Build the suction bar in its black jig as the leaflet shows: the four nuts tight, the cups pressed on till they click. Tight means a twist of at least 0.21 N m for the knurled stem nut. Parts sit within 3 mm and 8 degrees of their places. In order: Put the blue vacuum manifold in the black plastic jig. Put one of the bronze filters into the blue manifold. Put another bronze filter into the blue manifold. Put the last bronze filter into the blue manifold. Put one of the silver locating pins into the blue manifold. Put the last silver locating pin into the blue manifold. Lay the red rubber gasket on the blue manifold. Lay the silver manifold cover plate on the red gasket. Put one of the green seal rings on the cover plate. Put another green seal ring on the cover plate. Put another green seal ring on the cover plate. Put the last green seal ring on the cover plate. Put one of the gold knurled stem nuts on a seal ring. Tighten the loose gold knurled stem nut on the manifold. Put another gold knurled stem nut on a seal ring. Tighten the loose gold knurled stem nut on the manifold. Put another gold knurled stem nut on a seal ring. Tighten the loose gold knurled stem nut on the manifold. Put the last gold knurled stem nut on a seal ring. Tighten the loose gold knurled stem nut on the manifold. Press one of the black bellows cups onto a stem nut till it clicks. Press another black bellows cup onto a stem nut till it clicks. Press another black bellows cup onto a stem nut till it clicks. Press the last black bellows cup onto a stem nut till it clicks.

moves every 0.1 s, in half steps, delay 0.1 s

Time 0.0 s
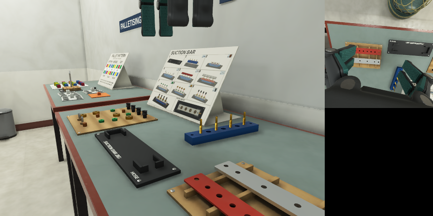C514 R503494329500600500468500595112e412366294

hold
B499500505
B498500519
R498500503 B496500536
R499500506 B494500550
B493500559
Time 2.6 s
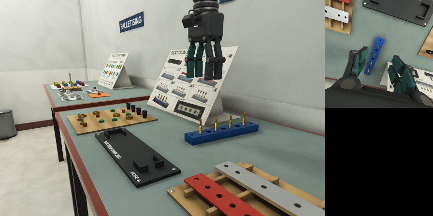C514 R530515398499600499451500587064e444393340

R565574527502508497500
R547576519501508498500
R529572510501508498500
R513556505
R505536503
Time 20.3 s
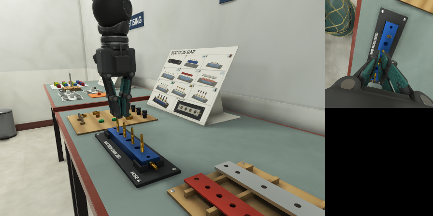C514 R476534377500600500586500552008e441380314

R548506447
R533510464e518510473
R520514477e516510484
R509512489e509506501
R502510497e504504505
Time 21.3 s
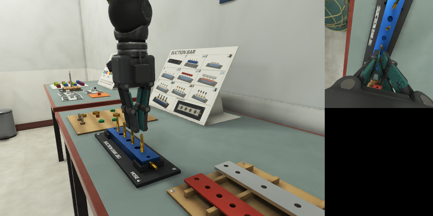C514 R484538368500600500586500551008e446383309

hold
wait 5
R499506502
R499514502
R499526502
R499534502
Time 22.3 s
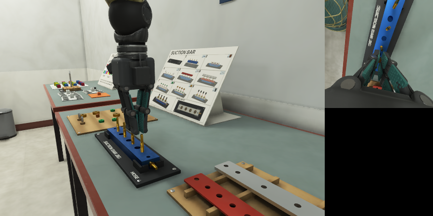C514 R484540368500600500586500552008e447384310

R500530500
R498522499
R498514499
R499510502
R499508502
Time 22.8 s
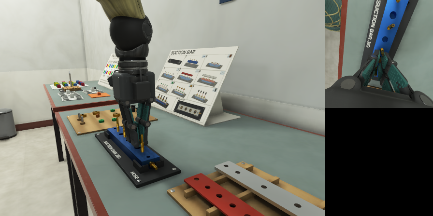C514 R484547368500600500586500551008e449388315

R500508500
R498508499
R500510500
hold
hold
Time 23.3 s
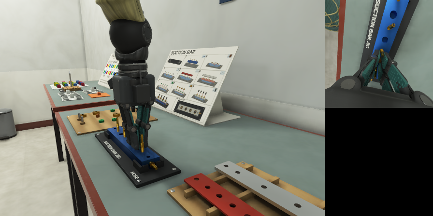C514 R484548368500600500586500552008e450388316

R500504500
R500498500500498500500e504502489
R500494500e503500488
R498492499e498496492
Re498496496
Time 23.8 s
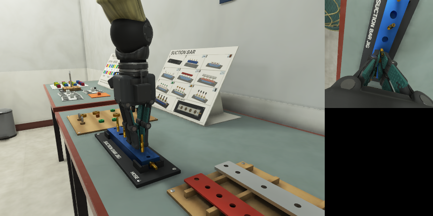C514 R485548368500600500585500552008e450389314

hold
R500498500
hold
hold
hold
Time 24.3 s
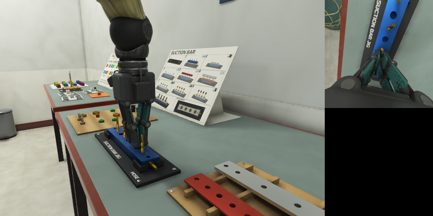C514 R484547368500600500585500552008e450388314

hold
R500502500
hold
R500504500
R500506500
R500508500
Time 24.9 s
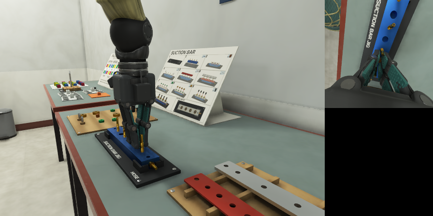C514 R484548368500600500585500552008e450388314

R500508500
R498506499
hold
hold
hold
R499498502500500500518
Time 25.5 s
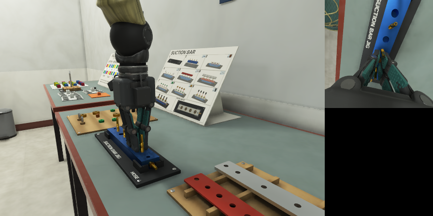C514 R484549368500600500585500552008e451389315

hold
hold
R500500500
R500490500
R500474500
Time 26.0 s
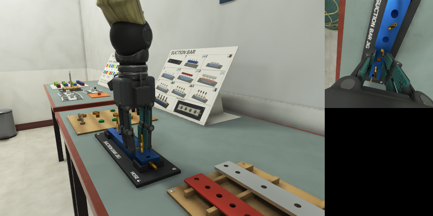C514 R484549368500600500585500552026e451389315

R493454512
R481440533
R466446557e466474510
R455468576e473486538
R452488585e476496560
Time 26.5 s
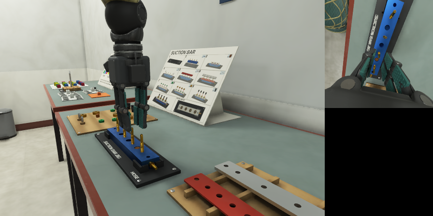C514 R480537375500600500585500552026e444383314

R450498589e476502567
R448500588e476504567
R448500588e477506566
R448502588e478508564
R448502588e475510562
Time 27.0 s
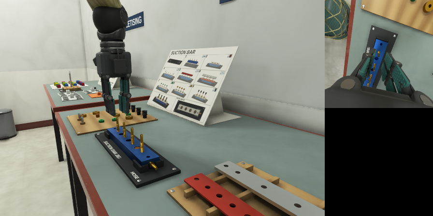C514 R467536399500600500585500552026e436383333

R450500589e473512561
R448500588e473514561
R448500588e472514560
R450500589e472516560
R450500589e473518558
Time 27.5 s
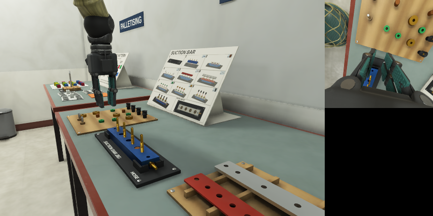C514 R453536424500600499585500552026e428386351

R448502588e471522557
R449508586e473526558
R453516584e473532561
R458528571e479536559
R468542553e487538550
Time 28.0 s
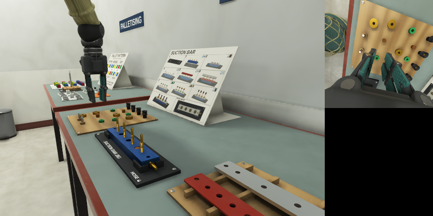C514 R439538448500600499585500552026e420393368

R481544533
R491536515
R497524505
R500512500
R501506498
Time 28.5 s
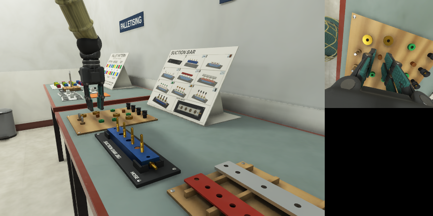C514 R434548457500600500585500552026e418401378

hold
R500500500
hold
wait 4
R504510500
R509520501
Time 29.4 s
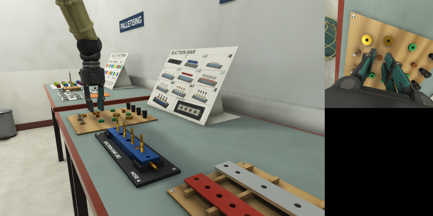C514 R434548457500600500585500552026e418402378

R506522501
R502520501
R500514500
hold
R500502500
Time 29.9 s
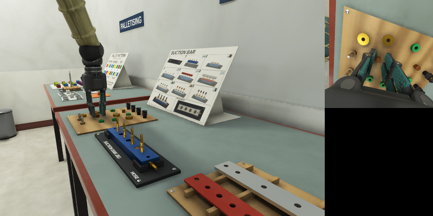C514 R435554457500600500585500552026e419405380

R498500499500500500474
R498500499
R500500500
hold
hold
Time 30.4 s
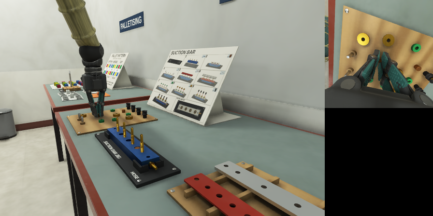C514 R435554457500600500585500552008e419405380

hold
R500480500
R502458497e502476478
R508434482e507458457
R520422463e507446441
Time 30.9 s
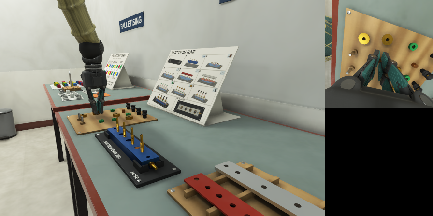C514 R436549457500600500585500552008e419402378

R533430440e515446432
R543450423e522454427
R549472413e528464428
R551488407e531472432
R552494405e531476435
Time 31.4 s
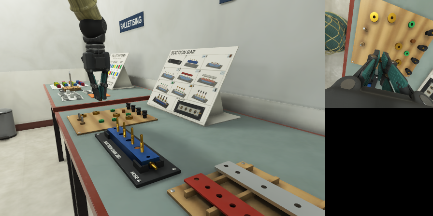C514 R445534439500600501585500552008e423389359

R553498406e530480437
R551500407e529484436
R551500407e527486435
R551498407e527486435
R552500405e525488434
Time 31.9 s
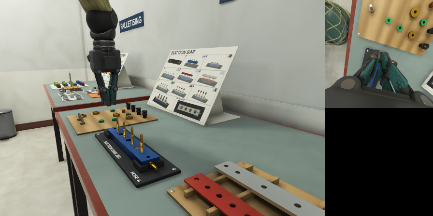C514 R459533413500600501585500552008e432384341

R552500408e524492433
R551502409e524494433
R544504417e521496441
R537506429
R528510449
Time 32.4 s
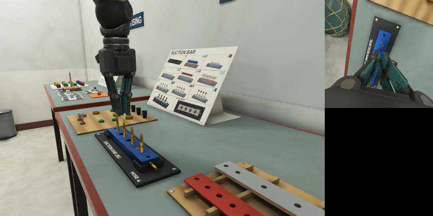C514 R473534388499600501585500552008e440382321

R518514469
R508514486
R501510498
R499506502
R499504502
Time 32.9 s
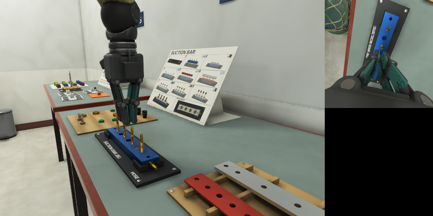C514 R477537380500600500585500552008e442383318

R500504500
hold
hold
hold
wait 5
R499506502
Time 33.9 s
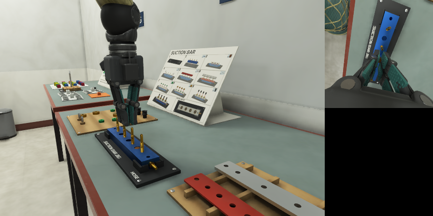C514 R478538380500600500585500552008e443383319

R499516502
R500526500
R500534500e517518515
R499532502
R500524500
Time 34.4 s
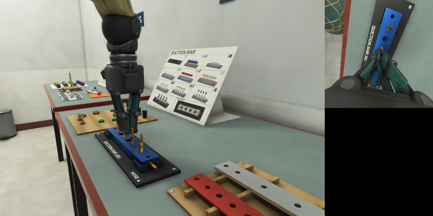C514 R478544380500600500585500552008e445386322

R500516500
R499508502
R500506500
R500508500
R497508501
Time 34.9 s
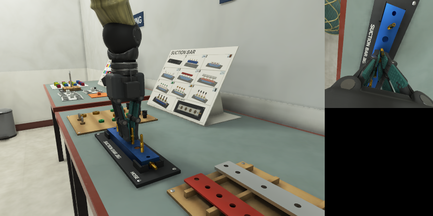C514 R478548380500600500585500552008e447388324

R497508501
hold
hold
hold
R500500500502500501514
hold
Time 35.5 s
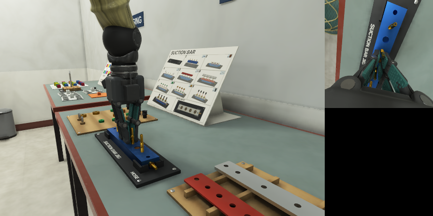C514 R478550380500600500585500552008e447389325

hold
hold
R499490502
R499472502
R497450512500502500500e482476480
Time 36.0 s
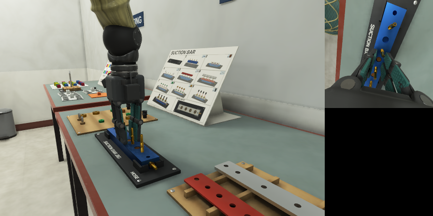C514 R478549380500600501585500552022e447389325

R492434533500504500500e471470485
R485444561498504499500e472480511
R480472588498504499500
R479496602500506500500
R477502605500506500500
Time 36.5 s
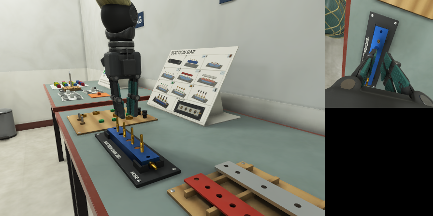C514 R475536393500600500587500550022e440384327

R476500604500504500500e489522570
R476498604502506501500e492526565
R479500606502506501500e486526566
R477502605503504499500e483528569
R476502604500504500500e481530568
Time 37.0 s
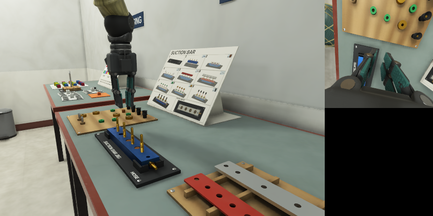C514 R469536422500600500589500545022e436390347

R477500602500506500500e482532566
R477500605503506499500e480534565
R478500603503504499500e478536564
R477506602500504500500e480544565
R478516601500506500500e482550566
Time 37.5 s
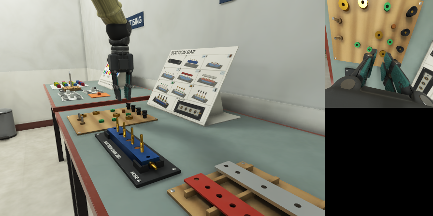C514 R462536451500600500591500541022e430400366

R480528588503506499500e485552561
R484542567503504499500
R489544542
R498538520
R501526505
